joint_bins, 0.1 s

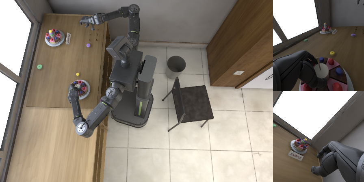R joints 92 80 -86 123 46 -56 59, 542 -330 1045, 37 -2 -93, 93 -5 37, 16, tips 12 19 104, 13 60 105, 6 36 62, -8 33 55, -18 32 50. L joints 73 73 -93 125 69 -33 51, 439 166 888, -14 -45 -88, -96 28 1, 28, tips 12 -11 104, 13 -65 105, 5 -38 52, -9 -36 47, -18 -35 43. Torso joints 684. Base. Camera -174 587 2434, 8 -33 -94, -96 -29 2

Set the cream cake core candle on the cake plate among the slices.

128 128 128 128 128 128 128 51 128 128 128 128 128 128 128 128 128 128 128 128 128 128 128 128 128 128 128 128 128 128 92 128 128 128 128 128 128 128 128 128 128 128 128 128 128 128 128 128 128 128
